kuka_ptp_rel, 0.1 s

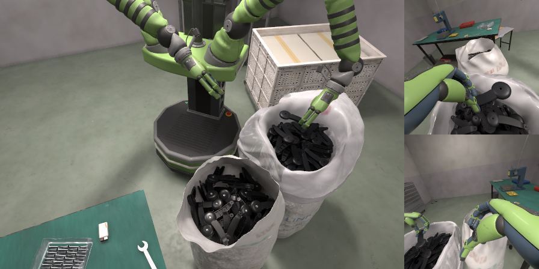R joints -9 50 42 112 -134 15 137, 456 290 968, -25 60 -76, 85 51 13, 61, tips 15 3 146, 23 78 144, 6 79 144. L joints 56 19 -15 110 48 51 -111, 325 625 817, -7 -25 -97, -99 16 3, 20, tips 15 -26 147, 23 -60 143, 6 -60 143. Torso joints 401. Camera 1173 529 1520, -63 -26 -73, -38 92 0

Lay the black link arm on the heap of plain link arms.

R: PTP_REL {A1 0.29, A2 -0.25, A3 0.13, A4 0.21, A5 0.14, A6 -0.12, A7 -0.16}
R: GRIP(60.6)
L: PTP_REL {A1 1.24, A2 3.50, A3 0.08, A4 -3.68, A5 -1.87, A6 2.50, A7 -2.51}
L: GRIP(4.9)
